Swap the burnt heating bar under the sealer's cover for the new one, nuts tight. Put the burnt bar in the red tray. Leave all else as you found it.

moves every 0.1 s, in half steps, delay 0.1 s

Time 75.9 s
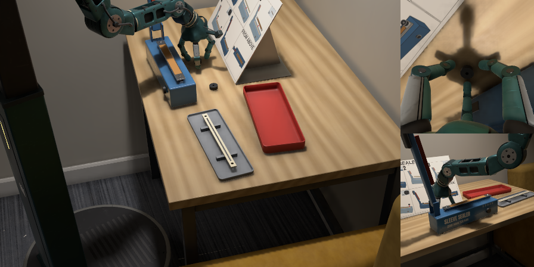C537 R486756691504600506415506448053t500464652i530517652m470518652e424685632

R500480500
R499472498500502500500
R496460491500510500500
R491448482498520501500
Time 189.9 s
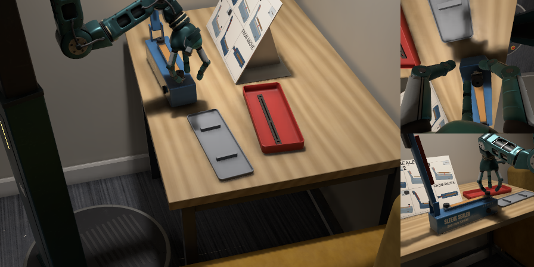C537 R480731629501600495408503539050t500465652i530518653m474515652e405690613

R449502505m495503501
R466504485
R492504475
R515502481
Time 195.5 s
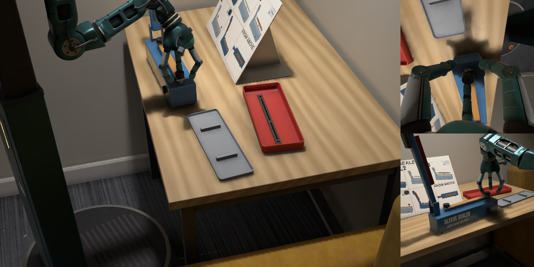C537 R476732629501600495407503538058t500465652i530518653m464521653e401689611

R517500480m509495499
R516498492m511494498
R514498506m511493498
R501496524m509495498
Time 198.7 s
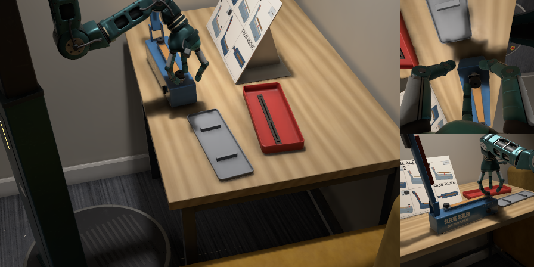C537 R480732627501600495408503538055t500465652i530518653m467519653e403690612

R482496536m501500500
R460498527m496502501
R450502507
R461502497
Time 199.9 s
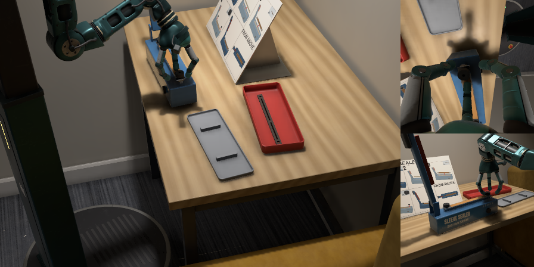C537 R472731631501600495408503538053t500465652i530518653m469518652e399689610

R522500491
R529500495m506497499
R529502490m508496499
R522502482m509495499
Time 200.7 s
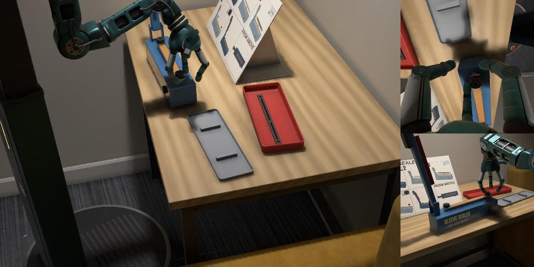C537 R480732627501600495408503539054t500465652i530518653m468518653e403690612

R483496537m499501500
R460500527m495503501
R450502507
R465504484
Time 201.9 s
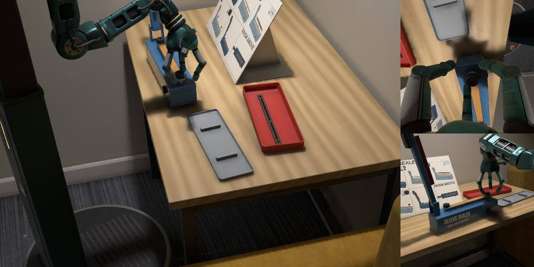C537 R478732628501600495408503539059t500465652i530518653m463521653e402689612

R516496505m514492497
R501496524
R483498537m499500500
R467502536m495503501
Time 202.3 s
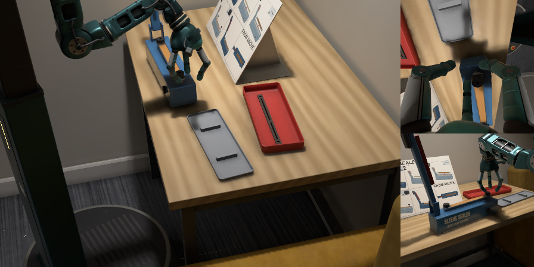C537 R481731628501600495408503539049t500465652i530518653m475514651e405690613

R462506527500498500500
R473508513501486502500m496502501
R488508503501474502500
R500506500500468500500
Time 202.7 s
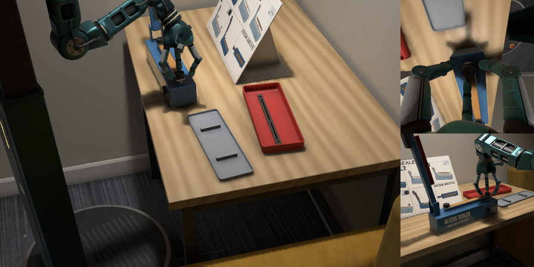C537 R474732634501600495407503535053t500465652i530518653m471517652e402689611

R502504499500468500500
R501500502500468500500
R500500500500470500500
R500500500500480500500
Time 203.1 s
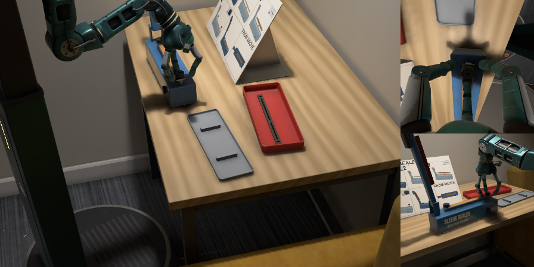C537 R474733634502600495401502514053t500465652i530518653m470517652e399689609

hold
R500498500
hold
Rt500502500i497498500m502499500
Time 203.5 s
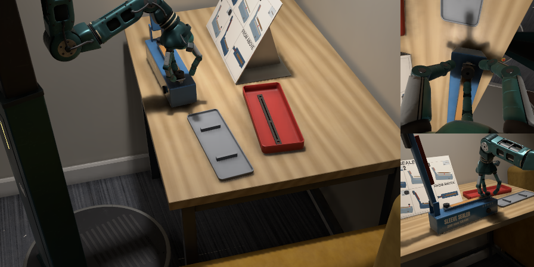C537 R474733634502600495400502505053t500465652i530518653m470517652e397689609

Rt500504500i495497500m504498500
hold
Rt500504500i495497500m504498500
Rt500504500i495497500m504498500
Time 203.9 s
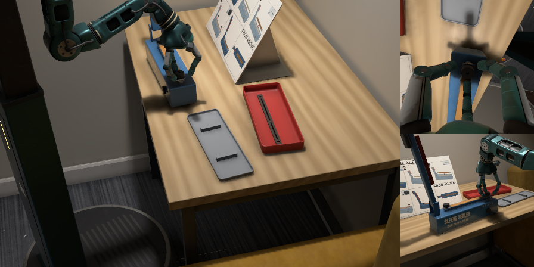C537 R474733634502600495400502505046t500468652i527515653m473516652e397689609

Rt500504500i495497500m504498500
Rt500504500i495497500m504498500
Rt500504500i495497500m504498500
Rt500504500i495497500m504498500
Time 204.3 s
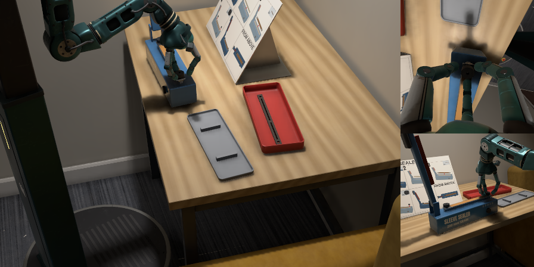C537 R474733634502600495400502505036t500473652i521512653m477513652e397689609

Rt500504500i495497500m504498500
Rt500504500i499499499m504498500
Rt500504500i500500499m504498500
Rt500504500m502499500
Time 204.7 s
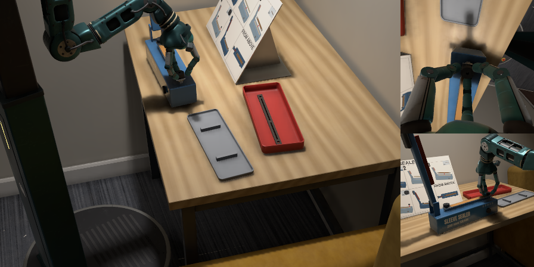C537 R474733634502600495400502505027t500478652i518510653m481511653e397689609

Rt500504501m500500499
Rt500505498i491495496m509495496
Rt500518490i474485484m526485484
Rt500524485i468481477m533481477
R500500500m531482478
R500500500502502499500t500524485i468482476m532482476
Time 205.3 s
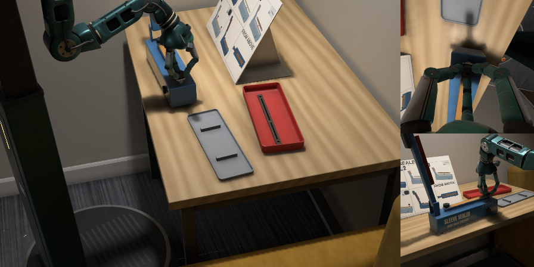C537 R474733634502600495400502505021t500482651i517510652m483510652e397689609

R500498500502514499500t500527483i465480472m535480472
R500498500500528500500t500530480i462478467m538478467
R500498500500536500500t500525484i467481474m534481474
R500498500500536500500t500522487i470483479m530483479
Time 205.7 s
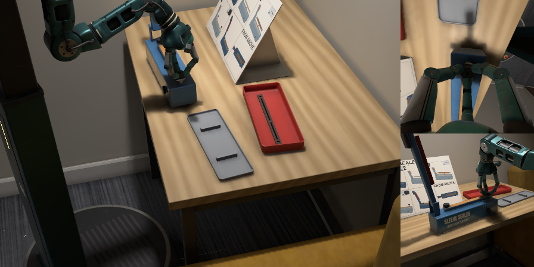C537 R474733634502600496401502514020t500483651i516509651m483510652e398689609

R500498500500536500500
R500498500500538500500t500525484i467481474m534481474
R500498500500538500500t500528482i463479470m537479470
R500498500500536500500t500531479i461478465m540477465
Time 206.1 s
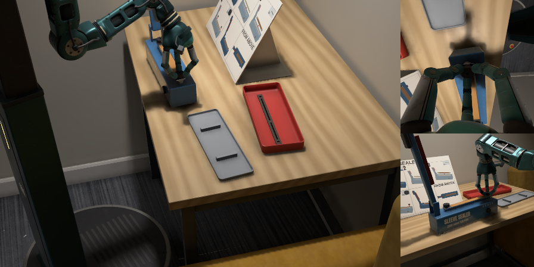C537 R474733634501600496408502539020t500483651i516509652m483510652e402689611

R500498500500536500500i461478465
R500498500500536500500i461478465m540478465
R500498500498538501500i461478465
R500498500498538501500
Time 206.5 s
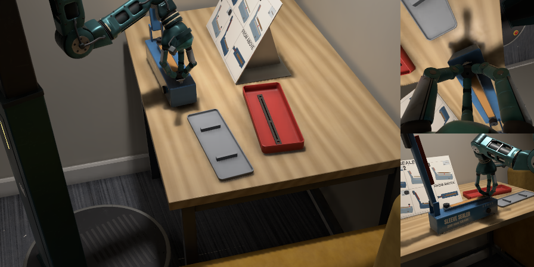C537 R474733634500600496421502561020t500483651i516509651m484509651e405690613

R500498500498538501500
R500498500500538500500
R500498500500536500500
R500498500498534501500
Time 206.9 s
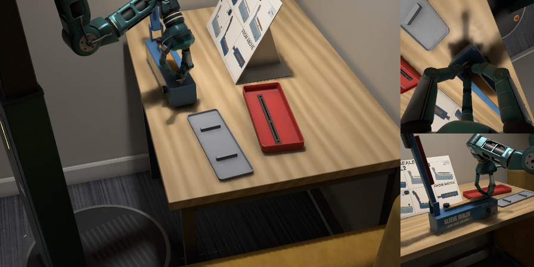C537 R474733634498600496440502580020t500483651i516509651m484509651e410689616

R500498500498524501500
hold
hold
R500498500500500500500t500524485i468482476m532482476
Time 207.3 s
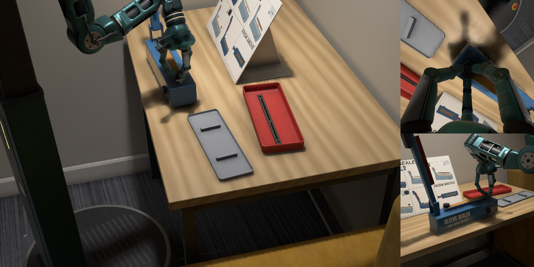C537 R474733634497600496454502589020t500483651i516509651m484509651e413689618

R500498500500496500500t500509496i488493494m512493494
R500498500500486500500t500499500i500500501m500500501
R500498500500474500500t500499500i501500500m499500500
R500500500500466500500t500498500i501501500m499501500
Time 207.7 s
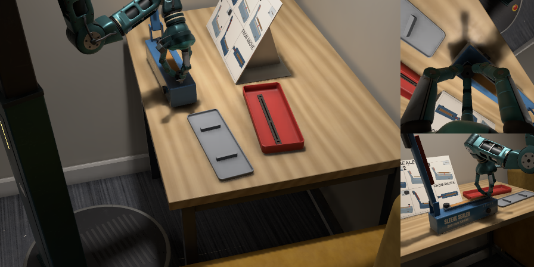C537 R474733634497600496450502586022t500482651i517510652m483510652e412689617

R500500500500462500500i501501499m499501499
R499500498500462500500t500498499m499501499
R500500500502464499500
R500500500502464499500
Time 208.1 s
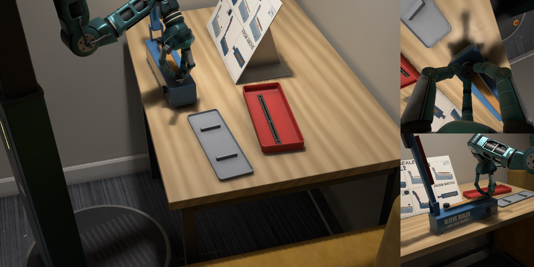C537 R474733634498600495430502571027t500479651i519511652m481511652e408689615

R500500500500464500500t500501500
R498500501499464498500t500501500
R498500501499464498500
R500500500500464500500t500499500i501500500m499500500
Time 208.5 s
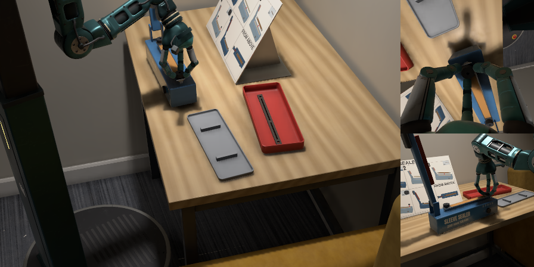C537 R474733634500600495414502551027t500479651i519511652m480511652e404690612

R500500500500464500500t500498501i501501500
R500500500502464499500
R500500500500464500500t500498501
R500500500500464500500t500498501i501501501m499501501
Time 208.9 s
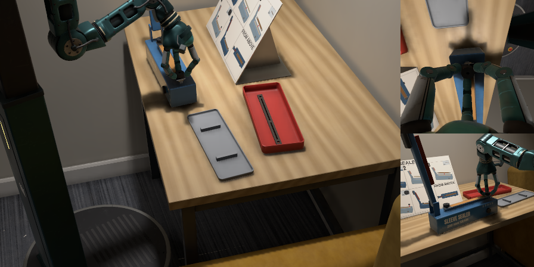C537 R474733634501600495404502527029t500478651i520512652m480512652e400689610

R500500500500466500500
R498500501500478500500
R500500500
hold
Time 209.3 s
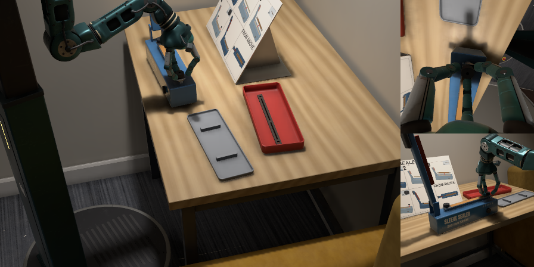C537 R474733634502600495400502505032t500476652i521512653m479512652e397689609

hold
Rt500502500i497498500m502499500
R500500500500502500500t500505500i495497500m504497500
hold
R500500500500504500500t500505500i495497500m504497500
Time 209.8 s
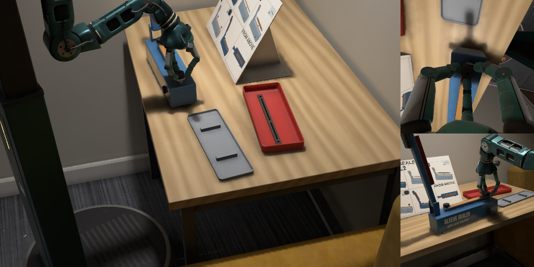C537 R474733634502600495400502505029t500478652i520511653m480512653e397689609

R500500500502516499500t500505500i499499500m501500500
R500500500502528499500t500507497i490494495m510494495
R500500500500536500500t500520489i473485482m526485483
R500500500500536500500t500531479i461478466m539478467
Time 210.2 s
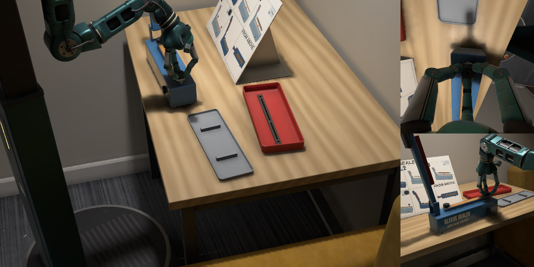C537 R474733634502600496401503515024t500481653i518510653m481511653e398689609

R500500500500536500500t500533477i459476462m541476463
R498498501500538500500
R498498501500538500500t500530479
R498498501500538500500
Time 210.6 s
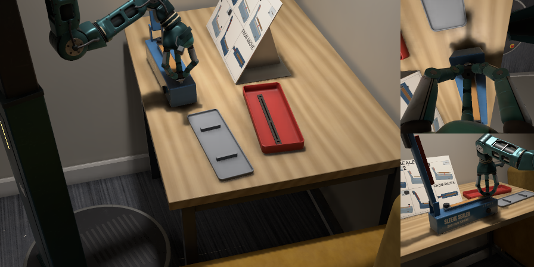C537 R474733634501600496408503540020t500484651i516509652m482510652e402689611

R499496503500538500500
R499498503500538500500
R499498503500538500500
R499496503498538501500t500529480i460478464m541477464
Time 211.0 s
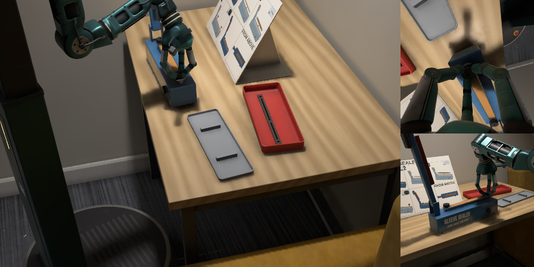C537 R474733634500600496421502562020t500484650i516509652m482510652e405690613

R499496503498538501500
R499498503500538500500i459478463m541477464
R499498503500538500500t500529481i459478464
R499496503498538501500i459478463m542477463
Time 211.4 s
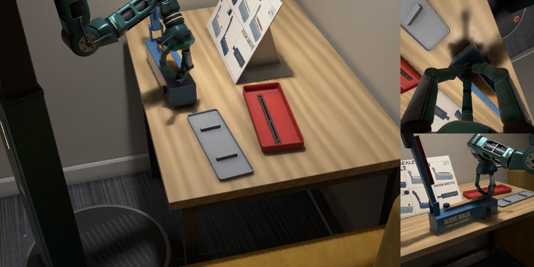C537 R474733634498600496439502579020t500484650i516509652m482510652e409689616

R501498502498526501500t500530480i459478463m541478464
Ri459478463m541478464
Ri459478463m541478465
Ri459478463m541478465
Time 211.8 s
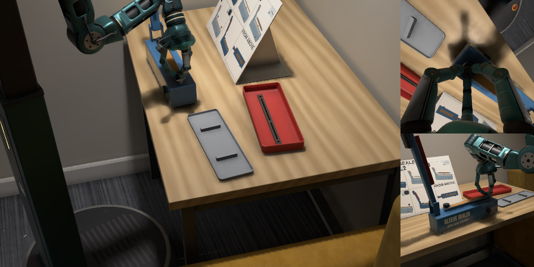C537 R474733634497600496453502588020t500484651i516509652m483510651e412689618

Rt500524486i466482475m533482476
Rt500508496i487493494m513493494
Rt500499500i500500501m500500501
Rt500499500i501500500m499501500
Rt500499499i501501499m499501499
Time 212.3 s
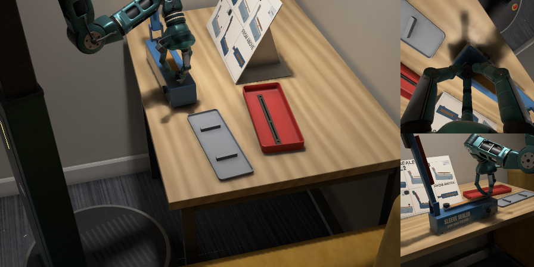C537 R474733634497600496453503588023t500481651i518510653m482510653e413689618

Rt500499499i501501499m498501499
Rt500495500i505503499m495503500
Rt500486501i511506499m490506500
Rt500482502i514508500m486508501
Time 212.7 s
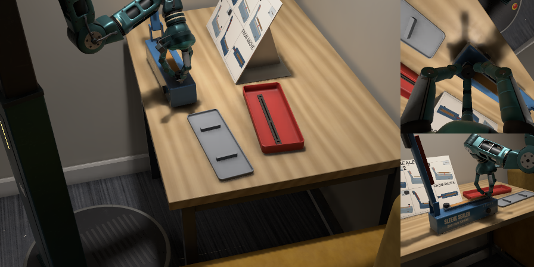C537 R474733634497600496454503589031t500478651i521512652m479512652e413689618

Rt500482501i515509500m485509500
Rt500488500m490506500
hold
hold
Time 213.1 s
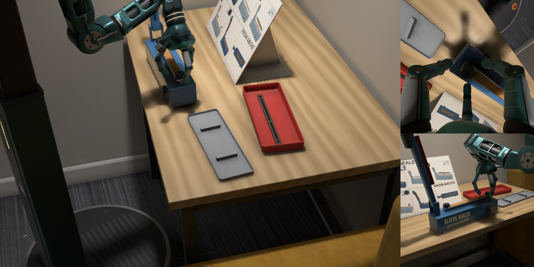C537 R474733634497600496454503589067t500458652i536521652m464521652e413689618

hold
R500498500
R500492500
R500484500
R500478500
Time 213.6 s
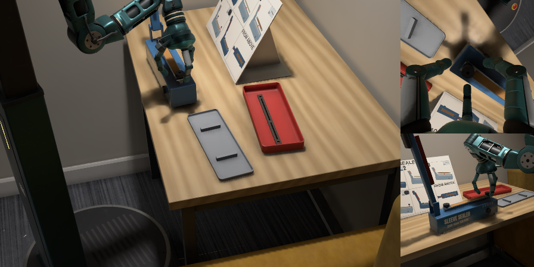C537 R474732634497600496454503589070t500457652i538522652m463521652e413689618

R499474498
R490464485501496497500
R482454469503494496500
R471454445
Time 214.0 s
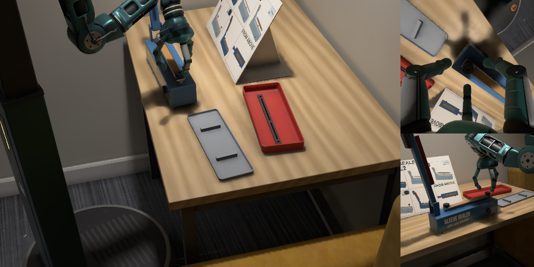C537 R473726632499600496453503588070t500457652i538522652m463521652e413689618

R463460429500498500500
R458464418497500504500
R458464418
R459466422497500504500
